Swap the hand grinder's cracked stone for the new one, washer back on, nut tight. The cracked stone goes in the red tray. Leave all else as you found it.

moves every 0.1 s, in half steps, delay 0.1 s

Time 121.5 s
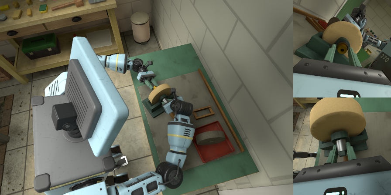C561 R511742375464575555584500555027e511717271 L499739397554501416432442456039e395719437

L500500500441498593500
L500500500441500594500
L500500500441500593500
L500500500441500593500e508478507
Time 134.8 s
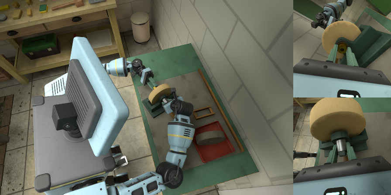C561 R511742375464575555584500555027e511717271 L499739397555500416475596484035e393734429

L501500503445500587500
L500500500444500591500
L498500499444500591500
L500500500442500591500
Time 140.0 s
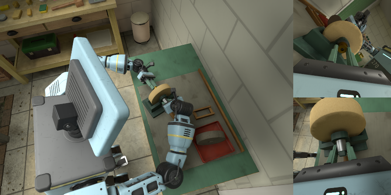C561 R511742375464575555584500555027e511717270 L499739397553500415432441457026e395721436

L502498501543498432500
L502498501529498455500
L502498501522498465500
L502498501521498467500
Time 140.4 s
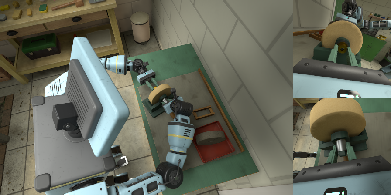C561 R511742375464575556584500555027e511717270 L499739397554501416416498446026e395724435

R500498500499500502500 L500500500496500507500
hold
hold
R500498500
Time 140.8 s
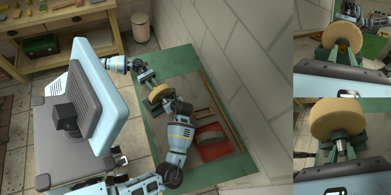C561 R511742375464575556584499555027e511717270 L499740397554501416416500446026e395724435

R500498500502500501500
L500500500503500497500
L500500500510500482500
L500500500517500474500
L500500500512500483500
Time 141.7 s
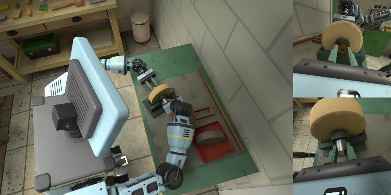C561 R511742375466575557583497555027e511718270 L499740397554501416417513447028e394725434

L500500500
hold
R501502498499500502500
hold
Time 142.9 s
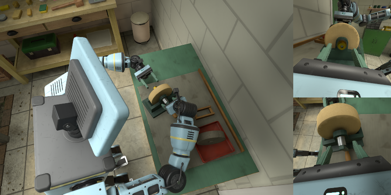C561 R514734369465575556584499555065e513714267 L494737405554500416417516447064e391723435

R517442472 L479456533
R514446475 L482454530
R512452481 L485460522e488464511
R509466486 L489472515e491472508
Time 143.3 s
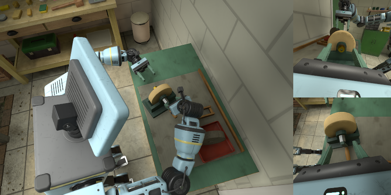C561 R517723364465575556584499555065e516708263 L490729411554500416417516447064e387716438

R506480494 L494482511e496486505
R503492497 L498492506e499496502
hold
hold
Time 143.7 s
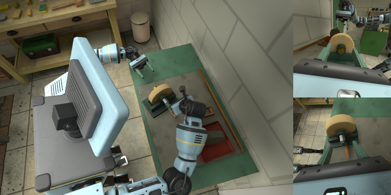C561 R519718362465575556584499555065e517706262 L488724414554500416417516447064e386712439

hold
hold
hold
hold
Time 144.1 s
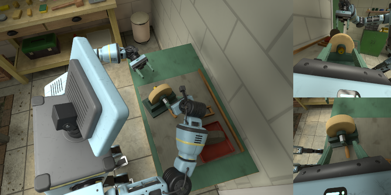C561 R519718362465575556584499555065e517706262 L488724414554500416417516447064e386712439

hold
hold
hold
hold
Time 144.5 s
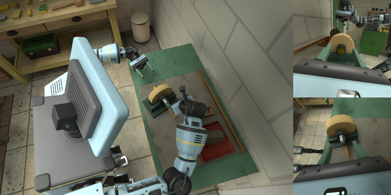C561 R519718362465575556584499555065e517706262 L488724414554500416417516447064e386712439

hold
hold
hold
hold
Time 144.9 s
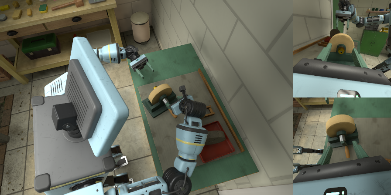C561 R519718362465575556584499555065e517706262 L488724414554500416417516447064e386712439

done
